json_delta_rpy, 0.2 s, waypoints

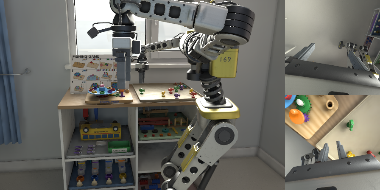R 321 -472 877, 0 0 -100, -31 -95 0, 27. L 309 466 1060, 0 0 -100, 0 -100 0, 110. Base. Camera 214 1172 1197, 6 -97 -24, -100 -6 1

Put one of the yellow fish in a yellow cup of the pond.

{"right": {"position": {"x": -40.7, "y": -8.7, "z": -3.0}, "rotation": {"roll": 0.0, "pitch": 0.0, "yaw": 23.0}}, "left": {"position": {"x": 0.1, "y": -0.1, "z": 0.1}}}
